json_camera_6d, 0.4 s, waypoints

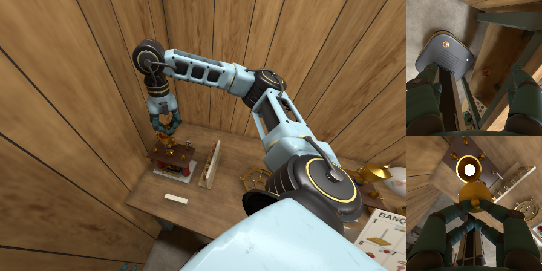R -122 -26 472, 0 71 71, 90 -30 30, 10, tips 18 -12 131, 19 15 131, -19 6 128, -19 -6 128. L -253 509 429, 20 42 89, 4 -91 42, 112, tips 19 66 131, 19 -66 131, -19 -66 131, -19 66 131. Base. Head -42 45. Camera 1451, 0 -71 -71
{"right": {"position": [-0.122, -0.026, 0.472], "rotation": [-0.427, -0.640, 0.639, 0.904, -0.305, 0.299], "gripper": 0.010, "thumb": [0.018, -0.012, 0.131], "index": [0.019, 0.015, 0.131], "middle": [-0.019, 0.006, 0.128], "ring": [-0.019, -0.006, 0.128]}, "left": {"position": [-0.253, 0.509, 0.429], "rotation": [-0.978, 0.053, 0.201, 0.037, -0.907, 0.419], "gripper": 0.112, "thumb": [0.019, 0.066, 0.131], "index": [0.019, -0.066, 0.131], "middle": [-0.019, -0.066, 0.131], "ring": [-0.019, 0.066, 0.131]}, "base": [0.000, 0.000, 0.000], "head": [-0.731, 0.784]}

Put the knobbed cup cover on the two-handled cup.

{"right": {"position": [-0.131, -0.012, 0.476], "rotation": [-0.453, -0.632, 0.629, 0.892, -0.317, 0.324], "gripper": 0.000, "thumb": [0.018, -0.001, 0.127], "index": [0.019, -0.003, 0.123], "middle": [-0.019, -0.003, 0.124], "ring": [-0.019, 0.002, 0.124]}, "left": {"position": [-0.253, 0.509, 0.429], "rotation": [-0.978, 0.054, 0.202, 0.037, -0.907, 0.420], "gripper": 0.112, "thumb": [0.019, 0.066, 0.131], "index": [0.019, -0.066, 0.131], "middle": [-0.019, -0.066, 0.131], "ring": [-0.019, 0.066, 0.131]}, "base": [0.000, 0.000, 0.000], "head": [-0.732, 0.783]}
